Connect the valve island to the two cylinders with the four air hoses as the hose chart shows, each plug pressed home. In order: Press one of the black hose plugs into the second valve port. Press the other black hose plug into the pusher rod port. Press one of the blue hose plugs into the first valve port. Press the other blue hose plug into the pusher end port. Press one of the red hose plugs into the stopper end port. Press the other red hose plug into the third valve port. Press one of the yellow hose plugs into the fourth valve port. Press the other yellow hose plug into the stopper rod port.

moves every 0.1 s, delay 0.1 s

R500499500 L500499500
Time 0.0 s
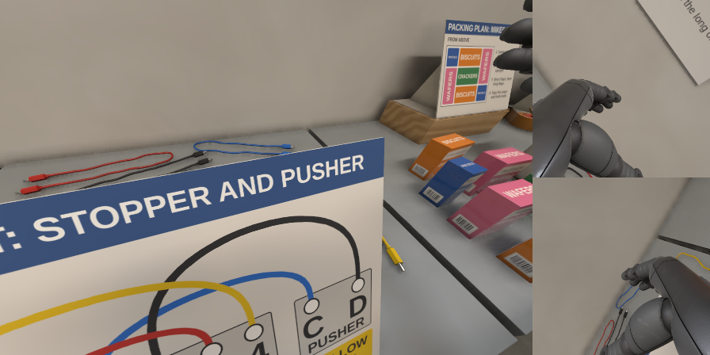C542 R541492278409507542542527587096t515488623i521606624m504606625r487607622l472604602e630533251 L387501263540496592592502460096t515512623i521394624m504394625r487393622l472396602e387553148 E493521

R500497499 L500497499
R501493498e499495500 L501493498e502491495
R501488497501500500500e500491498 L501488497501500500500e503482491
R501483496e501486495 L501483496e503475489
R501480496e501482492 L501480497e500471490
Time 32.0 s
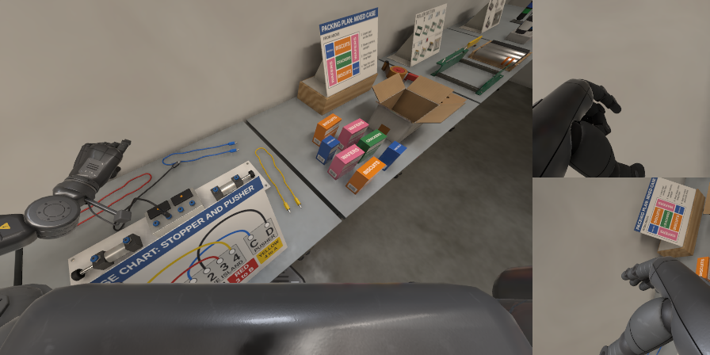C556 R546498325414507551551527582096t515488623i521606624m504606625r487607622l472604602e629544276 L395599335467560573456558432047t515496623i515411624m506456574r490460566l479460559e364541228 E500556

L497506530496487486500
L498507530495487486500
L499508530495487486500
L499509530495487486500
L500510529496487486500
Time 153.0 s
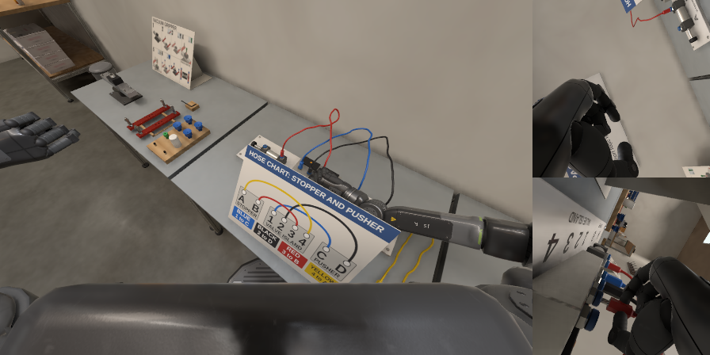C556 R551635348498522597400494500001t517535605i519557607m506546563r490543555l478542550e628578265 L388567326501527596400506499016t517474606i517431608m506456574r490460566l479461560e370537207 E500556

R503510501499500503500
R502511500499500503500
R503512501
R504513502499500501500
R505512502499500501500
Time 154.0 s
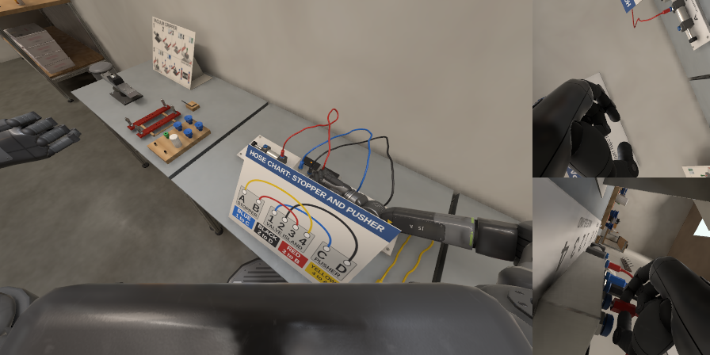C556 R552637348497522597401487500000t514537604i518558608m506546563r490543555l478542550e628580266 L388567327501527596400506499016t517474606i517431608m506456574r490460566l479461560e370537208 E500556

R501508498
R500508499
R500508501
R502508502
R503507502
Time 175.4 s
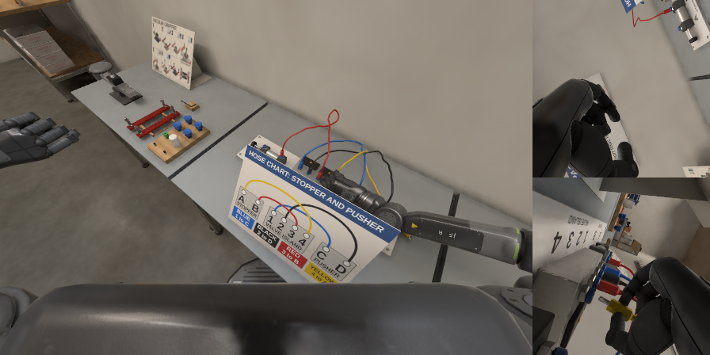C556 R559632341500531595400493502003t519533607i518556609m507545562r490544555l477542550e633572256 L388567326501527596400505499016t517474606i517431608m506456574r490460566l479461560e370537207 E500556

Rt499506495i503487492r500499501
hold
hold
hold
R500502500502501496500
R500503499504501492500
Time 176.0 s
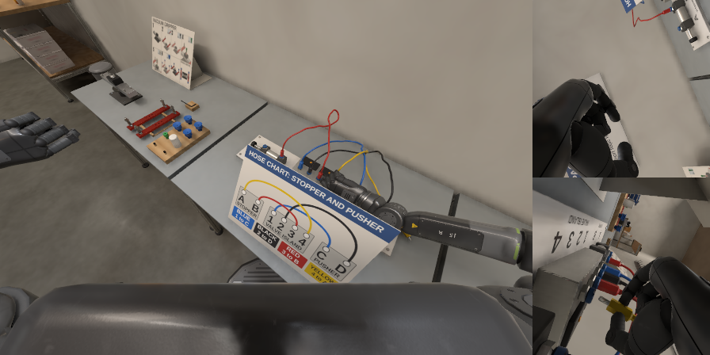C556 R559632341500531595400493502003t519533607i518556609m507545562r490543556l477542551e633572256 L388567326501527596400505499016t517474606i517431608m506456574r490460566l479461560e370537207 E500556

R499503498504500493500
R500503500
R500504501
R500504501t498506495
R500504501
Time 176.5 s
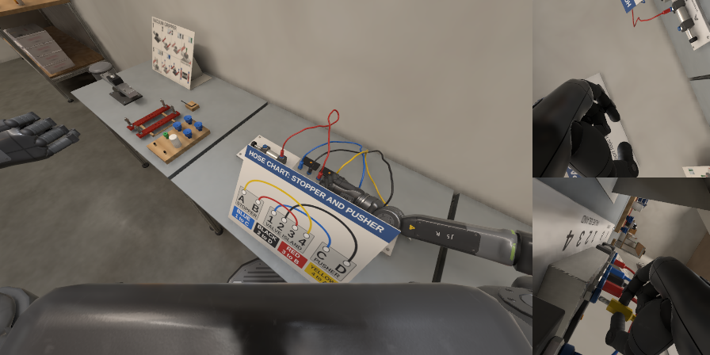C556 R559634341502526597400501502003t519533607i518556609m507545562r490543556l477542551e633573256 L388567326501527596400506499016t517474606i517431608m506456574r490460566l479461560e370537207 E500556

R500504501
hold
Rt499507495i503485491
Rt499509494i503483489
Rt500511493i504482488
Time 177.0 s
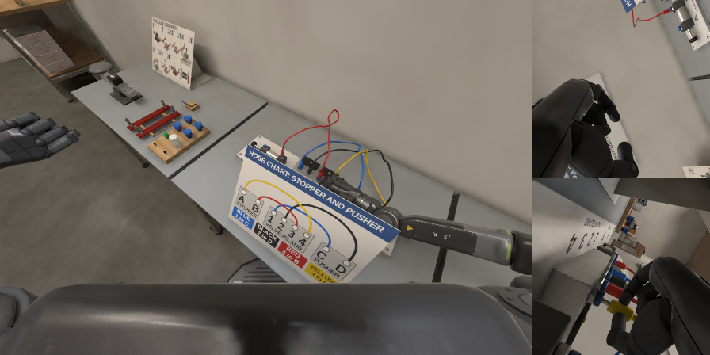C556 R559635341502526597400501502003t518533606i518556609m507545562r490543556l477542551e632574256 L388567326501527596400506499016t517474606i517431608m506456574r490460566l479461560e370537207 E500556

Rt500514491i504480486
Rt501516490i504478484
Rt501518488i505477482
hold
Ri505477483
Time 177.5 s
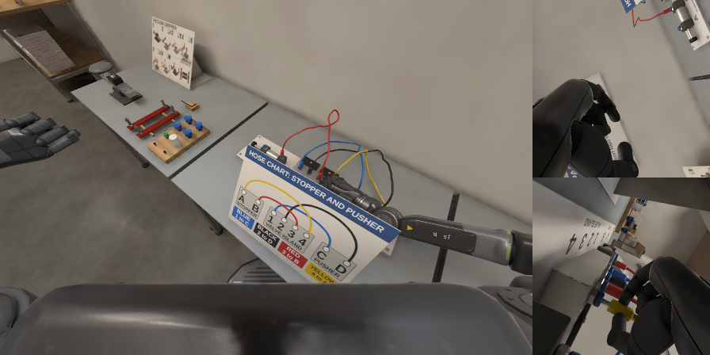C556 R559635341502526597400501502002t518533606i519556609m507545562r490543556l477542551e632574256 L388567326501527596400506499016t517474606i517431608m506456574r490460566l479461560e370537207 E500556

Ri505477482
R502504501t502521485i506474478
R502506501500500501500
R503509500499500503500t502521485
R503511500499500503500
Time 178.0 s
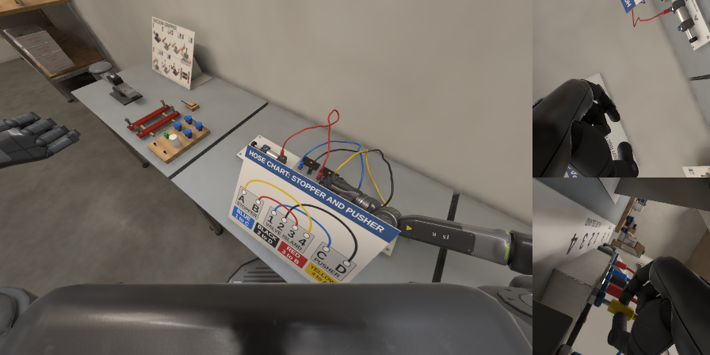C556 R559635341502525597400500502001t517534606i519556608m507545562r490543556l477542551e632575257 L388567326501527596400506499016t517474606i517431608m506456574r490460566l479461560e370537207 E500556

R503511501500500503500
R502512500499500502500
R503512501498500502500
R505513502
R506512502499500500500t506520486i506473479
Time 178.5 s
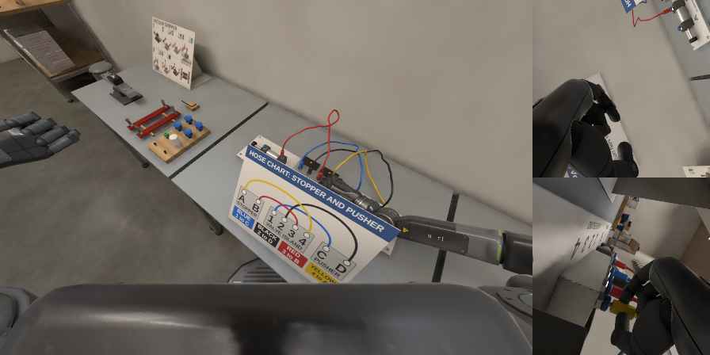C556 R559637342501525597400494502000t514536605i519557609m507545562r490543556l477542551e632576258 L388567326501527596400506499016t517474606i517431608m506456574r490460566l479461560e370537208 E500556

R507511500
R507510498
R506511496
R504511495
R502511495
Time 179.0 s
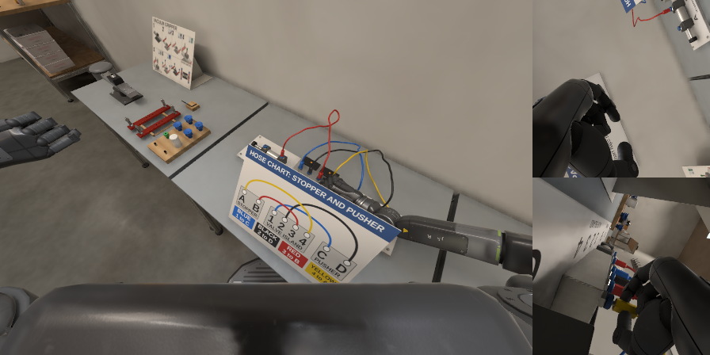C556 R560638342500525597400493502000t514537603i518558609m507545562r490543556l477542551e632577258 L388567327501527596400506499016t517474606i517431608m506456574r490460566l479461560e370537208 E500556

R500508498
R499508499
R500508500
R501508502
R502507501
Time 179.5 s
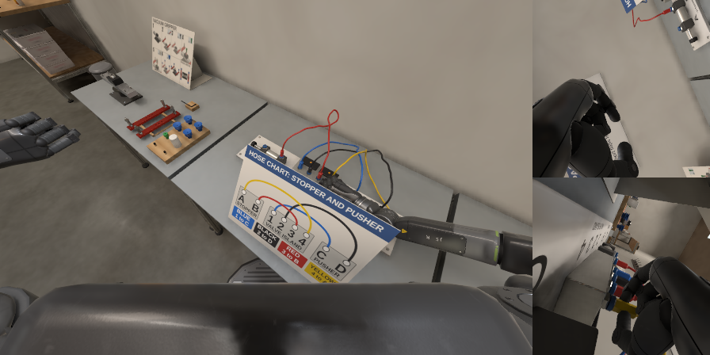C556 R559639342501525597400494502000t514537604i518558610m507545562r490543556l477542551e631577258 L388567326501527596400505499016t517474606i517431608m506456574r490460566l479461560e370537207 E500556

R503507499
hold
hold
hold
R501504500500500498500
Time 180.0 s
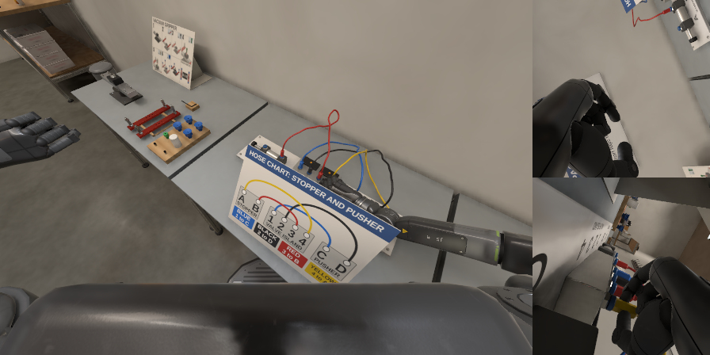C556 R560639342500525597400494502000t514537604i518558609m507545562r490543556l477542551e631577258 L388567327501527596400506499016t517474606i517431608m506456574r490460566l479461560e370537207 E500556

R501501501500500497500
R501499501
R501498501500500499500
R501498501
Rt503515490i505475481r500501499
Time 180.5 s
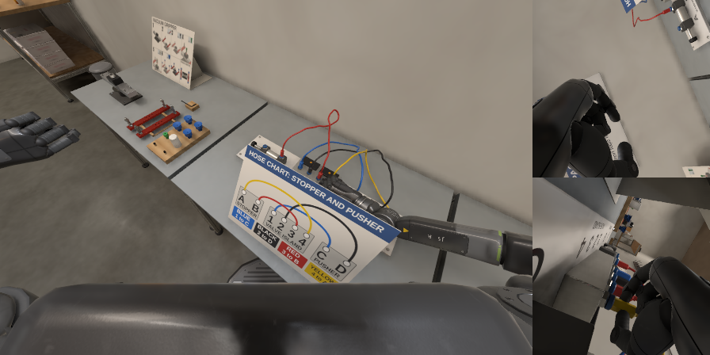C557 R559638341501525597400497502000t516537604i519558609m507545562r490543556l477542551e631576257 L388567326501527596400506499016t517474606i517431608m506456574r490460566l479461560e370537207 E500556

Rt502511493i504478485m500500499l501500499
Rt502512493
Rt503514491i505476482m500500501l501500500
Rt501508496i502486492m500500501
R501500501t500501500i500499500l500500501
R501501501t500499500i500501500
Rt500499500i499501500
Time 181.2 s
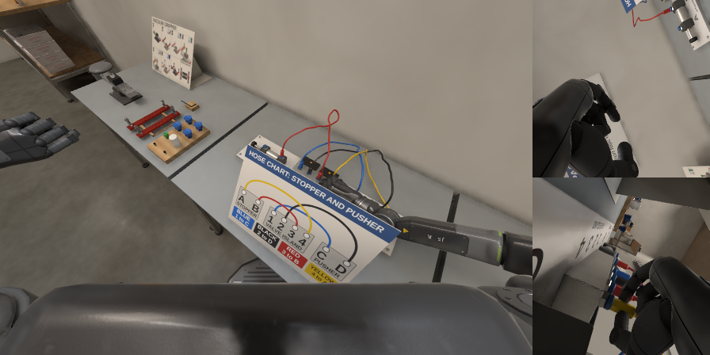C556 R559638341501525597400497502002t516536605i519559610m507545562r490544555l478542551e631577257 L388567326501527596400506499016t517474606i517431608m506456574r490460566l479461560e370537207 E500556

R500501502500500500500t500498500i500501499
Rt500497500i500501499
Rt500490501i499509498m500499504r500500503l501498502
Rt500488502i498511497m500498507r500498506l500499502
Rt501492502i499507498m500498508r500497507l500499504
Rt501499501m500499507r500499504l500499503
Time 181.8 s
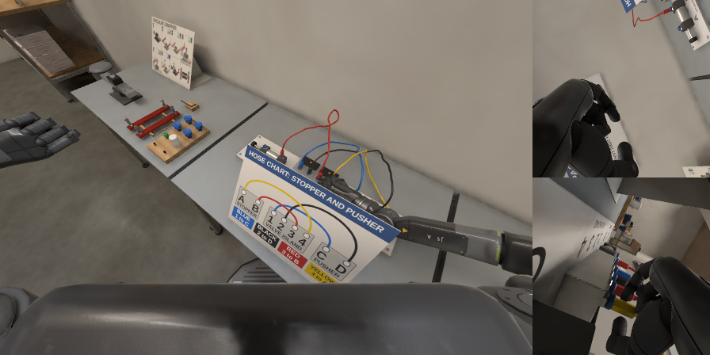C557 R559638342501525597400497502011t516529605i518565609m507545564r490544557l478541552e631577257 L388567326501527596400506499016t517474606i517431608m506456574r490460566l479461560e370537207 E500556

Ri500498500m500500502r500500502l501498505
R501499500m500500503r500500502l501499504
R501493493m499500503l501499504
R503484486m499500504r500500502
R506469485m500501502r500500502
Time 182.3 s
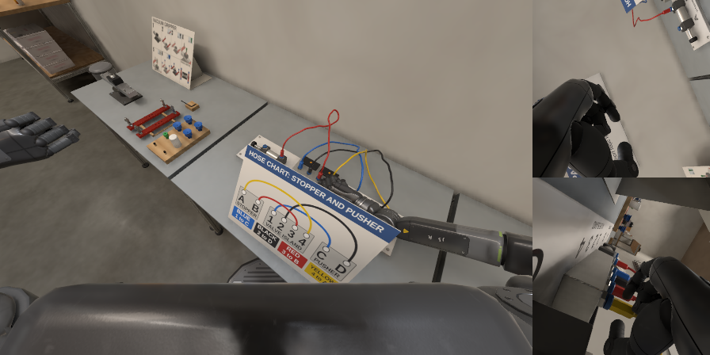C557 R559637340501525597400497502015t517525606i517568607m506543573r490541563l478539558e632576256 L388567326501527596400505499016t517474606i517431608m506456574r490460566l479461560e370537207 E500556

R510456490498500499500
R514448499491498498500r500499501
R517448505485496497500r500499501
R520447508481495497500
R524450507480495496500
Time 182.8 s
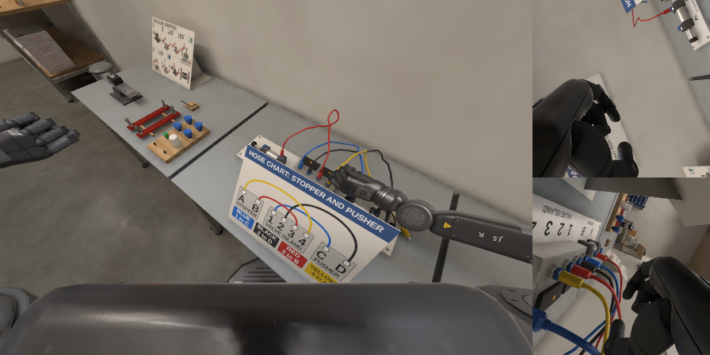C556 R565616337500535594400500500016t517525606i517568607m506544575r490541566l479539560e637558247 L388567326501527596400505499016t517474606i517431608m506456574r490460566l479461560e370537207 E500556

R530455504480495496500
R535462499480495496500
R543475490480495496500
R547490481480495496500
R547504475480495496500
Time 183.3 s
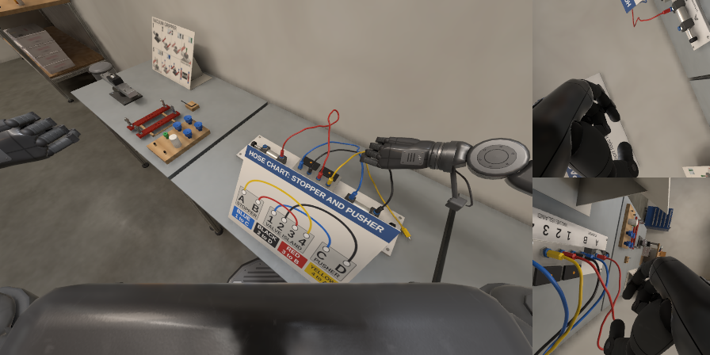C556 R580597335496565576401506491016t517525606i517568607m506544575r490540566l479539560e638544236 L388567326501527596400506499016t517474606i517431608m506456574r490460566l479461560e370537207 E500556

R545512473480495496500e499495490
R544518471480496496500e499498494
R543520470480496496500
R543522469479496495500
R541523470479495495500
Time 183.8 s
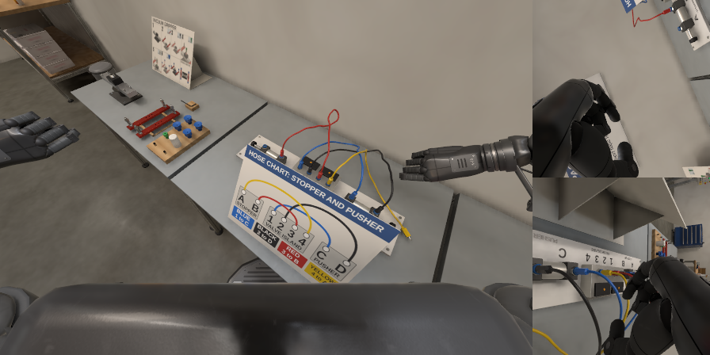C556 R603602320496586550402507480016t517525606i517568607m506544575r490540566l479539560e638541231 L388567326501527596400506499016t517474606i517431608m506456574r490460566l479461560e369537207 E500556

R539527471479495495500
R536533473479495495500
R531541475479495495500
R524547479480495495500
R518553483480495494500
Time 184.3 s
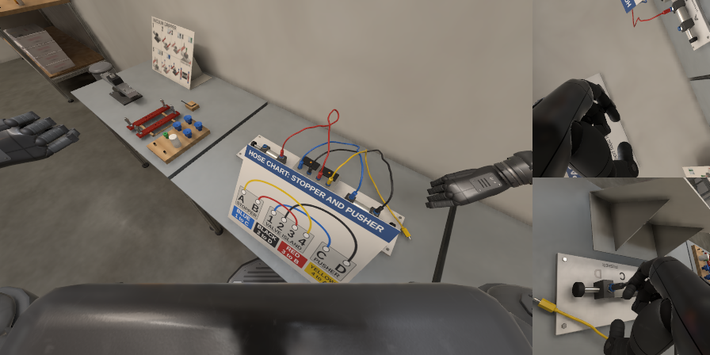C556 R621616305499598518405505470016t517525606i517568607m506544575r490540566l479539560e638544236 L388567326501527596400505499016t517474606i517431608m506456574r490460566l479461560e369537207 E500556

R512554486479495494500
R508553489480495495500
R505548492483496496500
R502540495489497497500
R500529496494498498500
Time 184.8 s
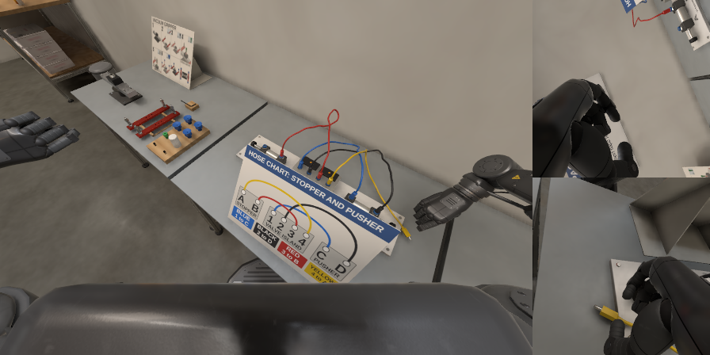C557 R628639297506599488408501462016t517525606i517568607m506544575r490540566l479539560e636560251 L388567326501527596400505499016t517474606i517431608m506456574r490460566l479461560e369537207 E500556

R500515498
R500506499
hold
hold
hold
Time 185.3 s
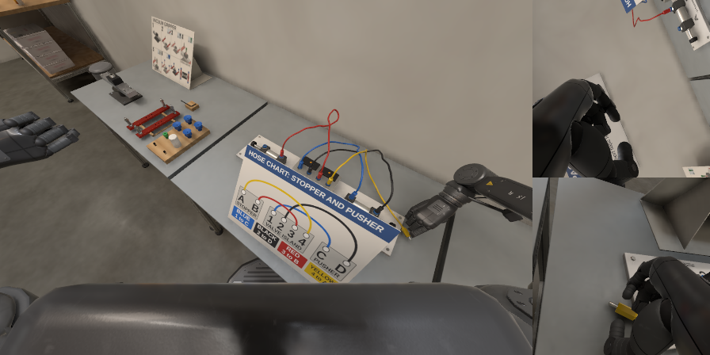C557 R628650295508598480409500460016t517525606i517568607m506544575r490540566l479539560e635565254 L388567326501527596400505499016t517474606i517431608m506456574r490460566l479461560e369537207 E500556

hold
hold
R499499502
hold
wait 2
R496504502503503505500
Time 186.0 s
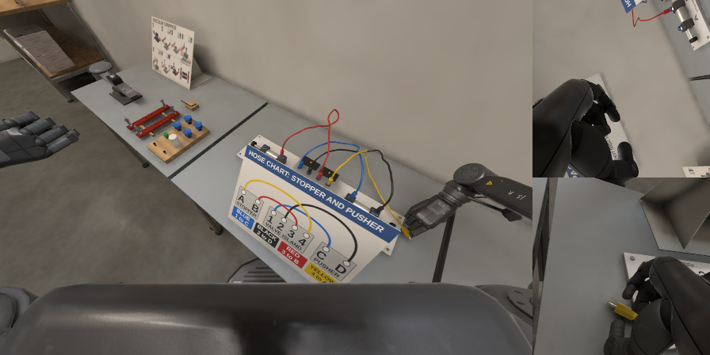C557 R628650295509598480409500460016t517525606i517568607m506544575r490540566l479539560e635565254 L388567326501527596400505499016t517474606i517431608m506456574r490460566l479461560e369537207 E500556

R492508504506505510500
R491512505507506512500
R492513505507506512500
R494514504505504508500e498506504
R497512503
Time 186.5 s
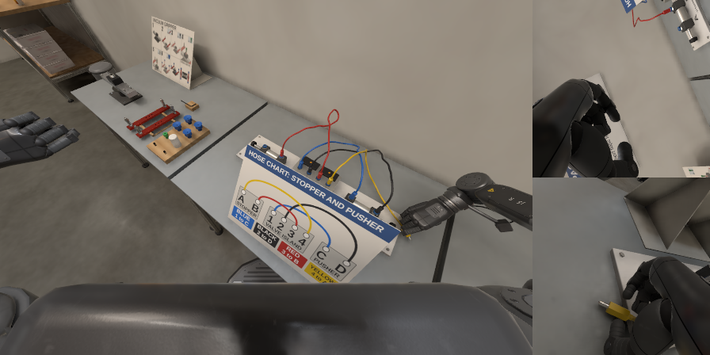C557 R624655297491599490406488467016t517525606i517568607m506544575r490540566l479539560e635567254 L388567326501527596400505499016t517474606i517431608m506456574r490460566l479461560e369537207 E500556

R498510504
R498507503
hold
R500502501500500500500
Ri500501501
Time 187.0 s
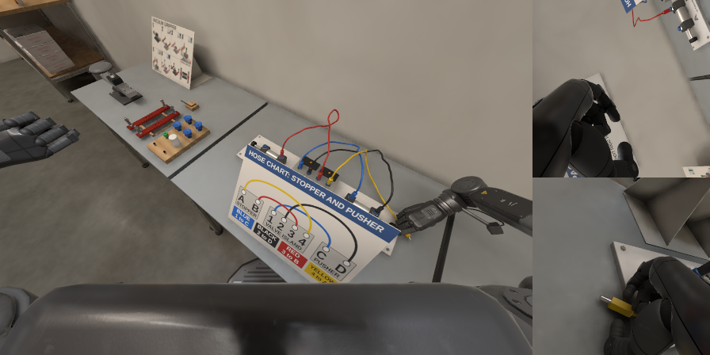C556 R623658298489599491406487467015t517525606i517568607m506544575r490540566l479539560e634569256 L388567326501527596400505499016t517474606i517431608m506456574r490460566l479461560e370537207 E500556

hold
Ri500501502
Rt500505500i500496501
hold
Ri500496501
Ri500495500
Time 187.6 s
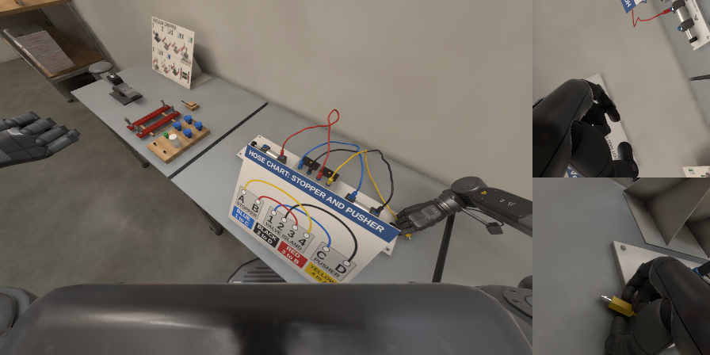C556 R623659298489599491406487467010t517529606i518565607m506544575r490540566l479539560e634569256 L388567326501527596400505499016t517474606i517431608m506456574r490460566l479461560e370537207 E500556

Rt500501500i500495500
Rt500501500
Rt500503500i500495500
R500500501t500503500
Ri500499500
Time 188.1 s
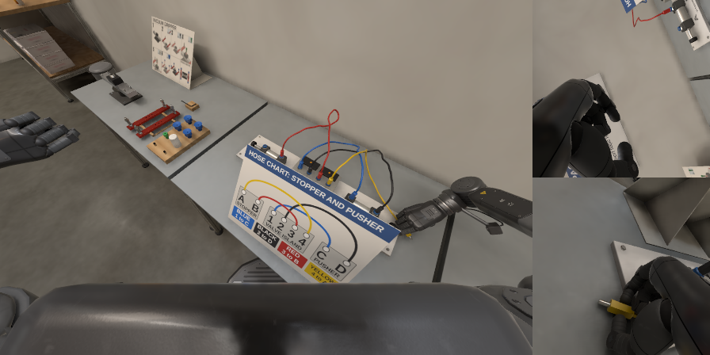C556 R623659298489599491406487467005t517532607i518560608m506544575r490540566l479539560e634569256 L388567326501527596400505499016t517474606i517431608m506456574r490460566l479461560e370537207 E500556

Rt501507497i501493496m500500498r500500499l500500499
Rt502515492i503486491m500500497r500500497l501500497
Rt503520487i505480486m500500497
Rt503519488i504482488m500500497r500500497
Rt503520488i504481488m500500497r500500497l501500497
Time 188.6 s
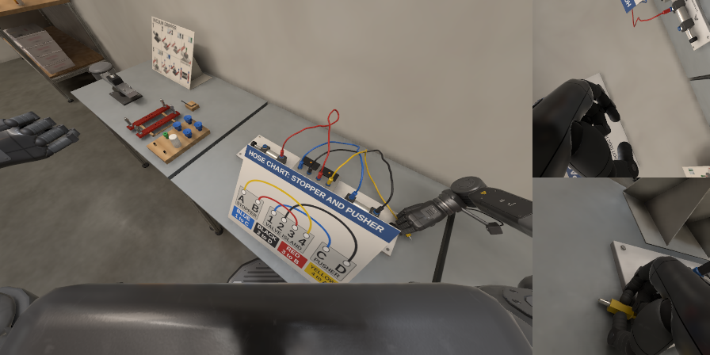C557 R623659298489599491406487467002t518534606i518558607m507544572r490540563l479539557e634569256 L388567326501527596400505499016t517474606i517431608m506456574r490460566l479461560e370537207 E500556

Rm500500497
Rm500500497r500500497
Rt501519488m500500497r500500497l500500498
hold
Rm500500497r500501497l500501498
hold
Rm500500497
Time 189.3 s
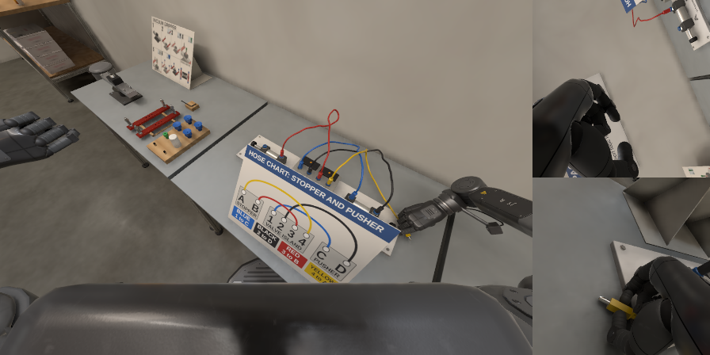C557 R623658298489599491406487467001t519535606i519559607m507544566r491541558l479539552e634569256 L388567326501527596400505499016t517474606i517431608m506456574r490460566l479461560e370537207 E500556

hold
Ri504480487m500501498r499501499l500501499
R500499500
R502491501
R505481501500500500500
R508466503504502502500r500502499l500501500
R511455505508503503500
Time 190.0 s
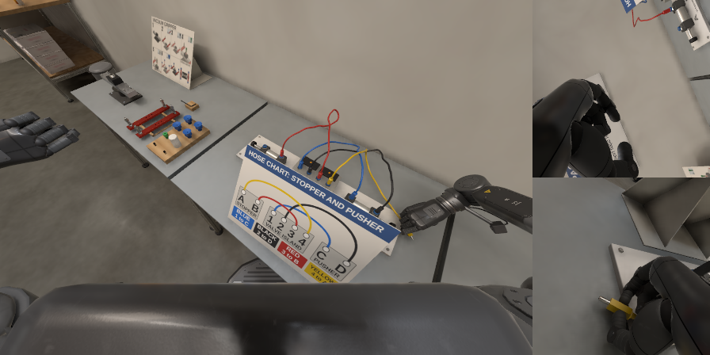C557 R624655298489599491406487467001t519535606i519558608m507545563r490542556l479541551e634567255 L388567326501527596400505499016t517474606i517431608m506456574r490460566l479461560e369537207 E500556

R514448508512505505500
R515447512515506506500
R516448516516506507500
R515449518516506507500
R515449522516506507500
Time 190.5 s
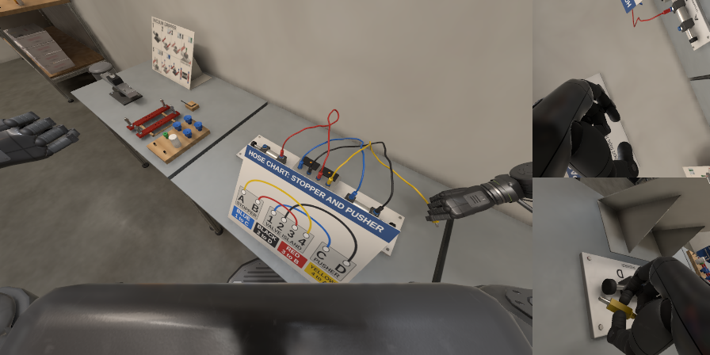C556 R629633302482598510405486472001t519535606i519558608m507545563r490543556l478542551e638553245 L388567326501527596400505499016t517474606i517431608m506456574r490460566l479461560e369537207 E500556

R513451523516506506500
R509451525516506506500
R505452527516506506500
R497455530516506506500
R488460533516506506500
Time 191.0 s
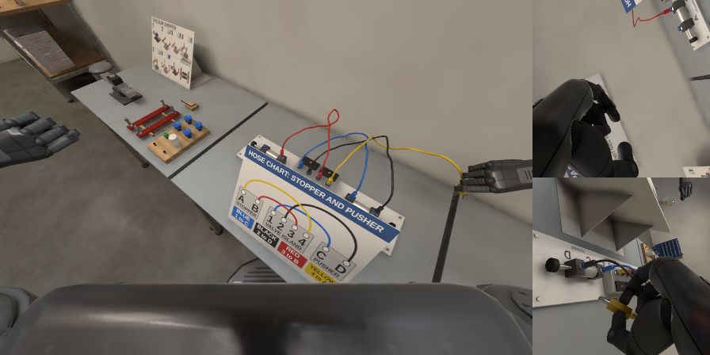C556 R635605316474587542404482477001t519535606i519558608m507545563r490543556l478542551e638547240 L388567326501527596400505499016t517474606i517431608m506456574r490460566l479461560e369537207 E500556

R476467534516506507500
R467473533516506507500
R460481532516506507500
R455486530517506506500
R452491529517507507500
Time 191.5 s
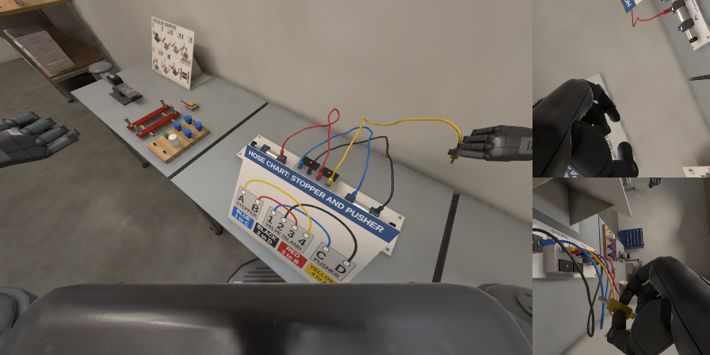C557 R623588333470569566404477482001t519535606i519558608m507545563r490543556l478542551e638545238 L388567326501527596400505499016t517474606i517431608m506456574r490460566l479461560e369537207 E500556

R451493528517507507500
R450495528517506507500
R452496527516506506500
R470499517510504504500
R487500507
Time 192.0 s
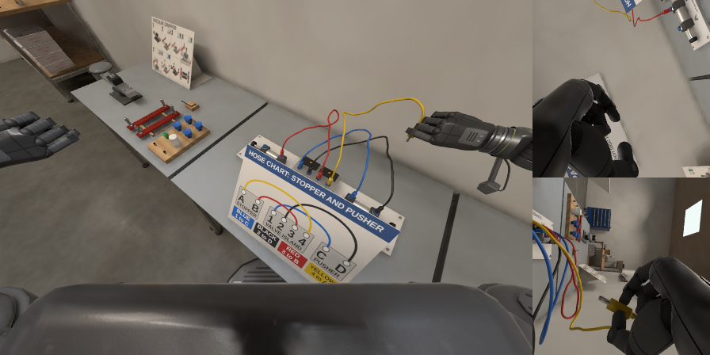C556 R601584346472546584406471484001t519535606i519558608m507545563r490543556l478542551e638546239 L388567326501527596400505499016t517474606i517431608m506456574r490460566l479461560e369537207 E500556

hold
hold
hold
hold
R500501502
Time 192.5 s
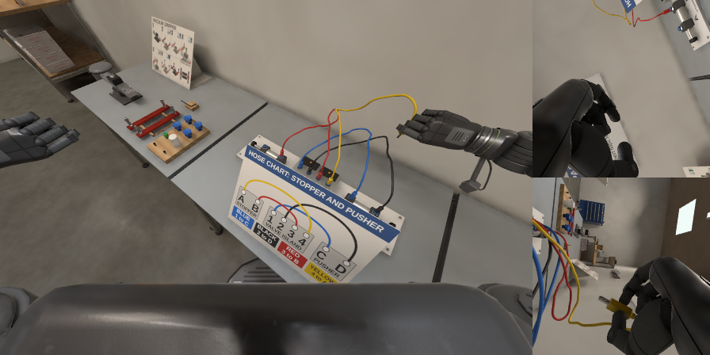C556 R596583349473540588406470485001t519535606i519558608m507545563r490543556l478542551e638547240 L388567326501527596400505499016t517474606i517431608m506456574r490460566l479461560e369537207 E500556

R499501502
hold
hold
hold
hold
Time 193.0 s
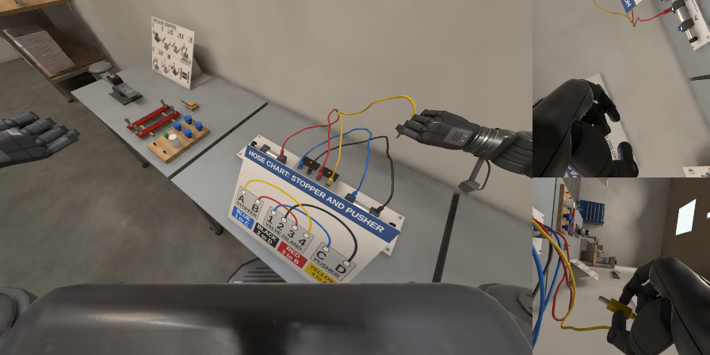C557 R595583349473540588406470485001t519535606i519558608m507545563r490543556l478542551e638547240 L388567326501527596400505499016t517474606i517431608m506456574r490460566l479461560e369537207 E500556

hold
hold
R487497510500501500500
R473494520499503501500
R460492527499504502500
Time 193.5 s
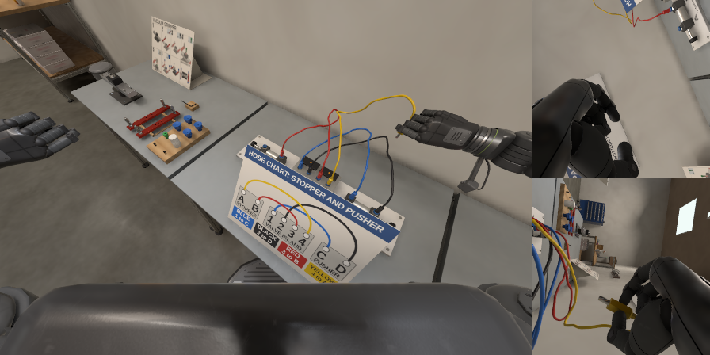C557 R595583349473540588406470485001t519535606i519558608m507545563r490543556l478542551e638548241 L388567326501527596400505499016t517474606i517431608m506456574r490460566l479461560e369537207 E500556

R454492530498504502500
R449492531498504502500t500518488i504480486e494519535
R449493530498505502500e492514537
R448495527499505502500e490509539
R447497526499504502500
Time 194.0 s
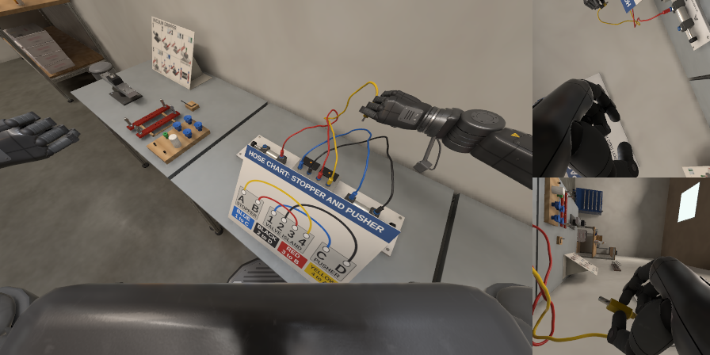C557 R571580364478542588406466493001t518535606i519558608m507545563r490543556l478542551e636557256 L388567326501527596400505499016t517474606i517431608m506456574r490460566l479461560e370537207 E500556

R445499524498504502500
R444501523499504501500
R443503521501504497500
R443506520503504492500
R443507518505504488500
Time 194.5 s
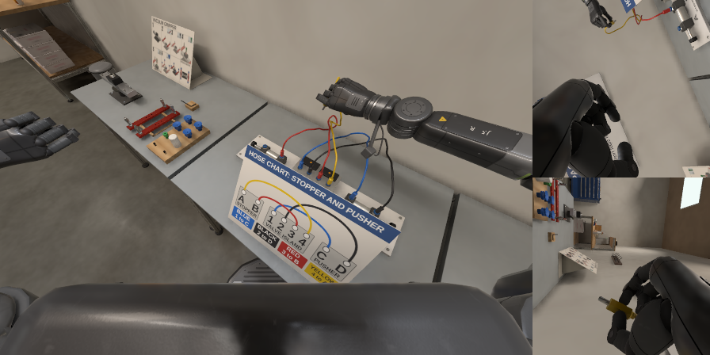C557 R543580376484543589406465500002t518535606i519558608m507545563r490543556l478542551e627553279 L388567326501527596400505499016t517474606i517431608m506456574r490460566l479461560e370537206 E500556

R446511517505503486500
R446514516506503486500
R447518515506503486500
R450526513506503486500e441491539
R455534511505503486500e442500533
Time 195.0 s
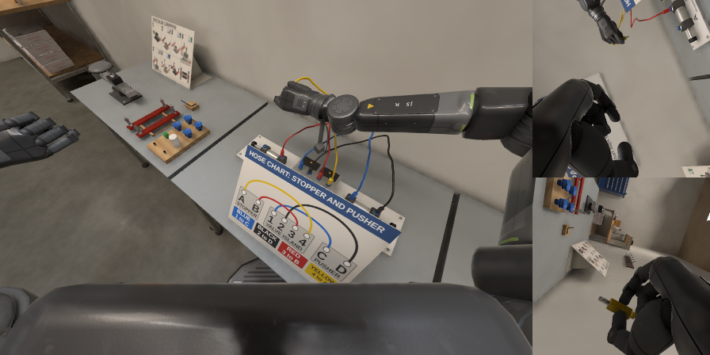C557 R516586385498536593401486503002t518535606i519558608m507545563r490543556l478542551e604539304 L388567326501528596400506499016t517474606i517431608m506456574r490460566l479461560e370537206 E500556

R466544508503502491500e454519524
R476552505502501496500e467535516
R487557502501500499500e478544509
R493556500
R498553499
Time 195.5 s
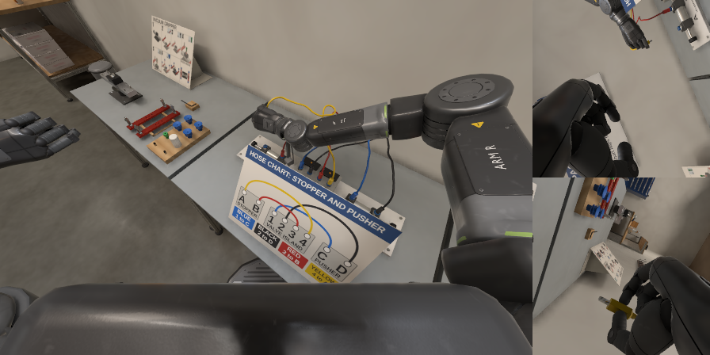C557 R500608389506531595400500506002t518535606i519558608m507545563r490543556l478542551e583550315 L388567326501528596400506499016t517474606i517431608m506456574r490460566l479461560e370537206 E500556

R500546499
R501534499e492526498
R501525499e494517498
R501512499
R502504499
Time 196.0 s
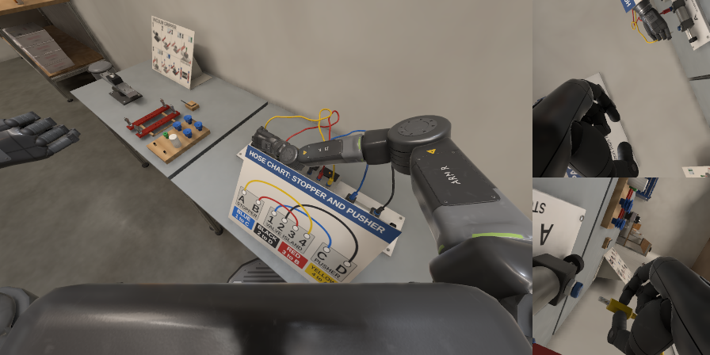C557 R499629388505531595400500506002t518535606i519558608m507545563r490543556l478542551e578567314 L388567326501528596400506499016t517474606i517431608m506456574r490460566l479461560e370537206 E500556

hold
hold
Rt500518488i504480484
hold
hold
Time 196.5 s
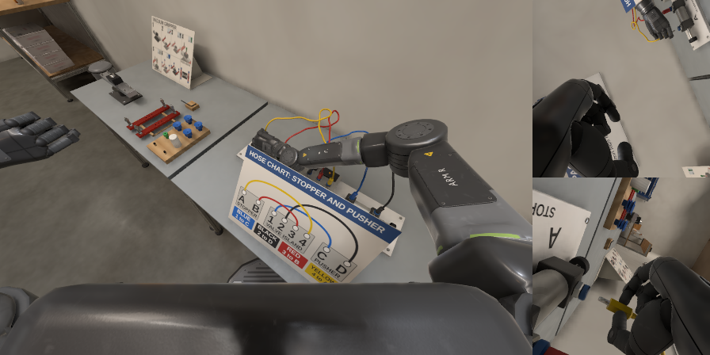C557 R499630388505531595400499506002t518535606i519558608m507545563r490543556l478542551e578568314 L388567326501528596400506499016t517474606i517431608m506456574r490460566l479461560e370537206 E500556

R502499499
hold
hold
hold
R501504499505500502500
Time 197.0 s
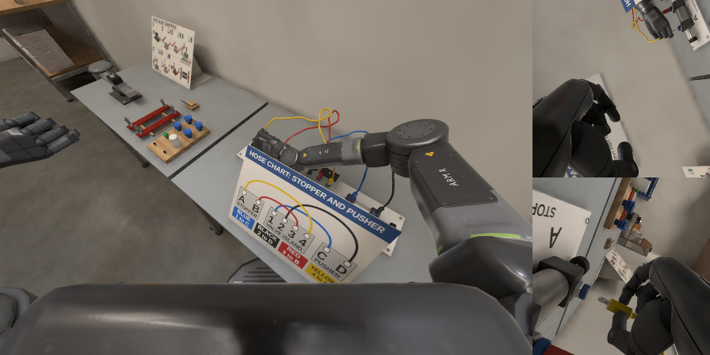C557 R499630388505531595400500506002t518535606i519558608m507545563r490543556l478542551e579568314 L388567326501528596400506499016t517474606i517431608m506456574r490460566l479461560e370537206 E500556

R501509498509500504500
R501510498507500503500
R501505500
R500503500
R500504499
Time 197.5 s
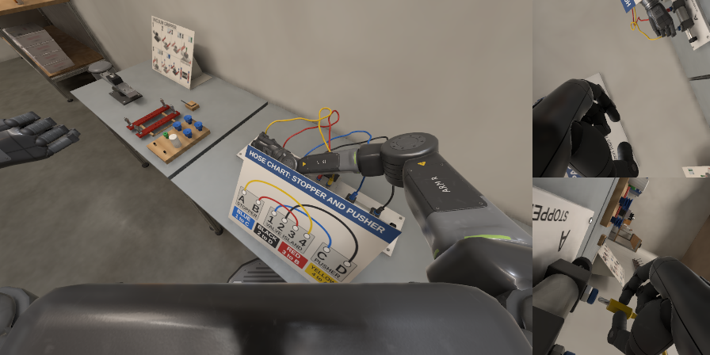C557 R499633388505523597400495506002t518535606i519558608m507545563r490543556l478542551e578575312 L388567326501528596400506499016t517474606i517431608m506456574r490460566l479461560e370537206 E500556

R500503499
R501503499
hold
hold
R501501500
